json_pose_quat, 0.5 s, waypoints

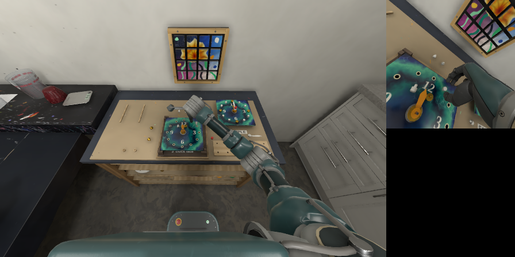R 612 8 888, 1 0 -100, 100 0 1, 24, tips 15 26 124, 24 66 125, 7 65 125, -10 40 66, -21 39 60. Base. Head 0 54. Camera 127 -2 1455, 59 0 -81, 0 -100 0
{"arm": {"position": [0.612, 0.008, 0.888], "rotation": [0.003, 0.709, 0.706, 0.001], "gripper": 0.024, "thumb": [0.015, 0.026, 0.124], "index": [0.024, 0.066, 0.125], "middle": [0.007, 0.065, 0.125], "ring": [-0.010, 0.040, 0.066], "little": [-0.021, 0.039, 0.060]}, "base": [0.000, 0.000, 0.000], "head": [-0.001, 0.941]}

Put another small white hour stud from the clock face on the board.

{"arm": {"position": [0.610, 0.009, 0.877], "gripper": 0.017, "thumb": [0.015, 0.033, 0.123], "index": [0.023, 0.062, 0.125], "middle": [0.006, 0.062, 0.125], "ring": [-0.010, 0.041, 0.066], "little": [-0.021, 0.039, 0.059]}}
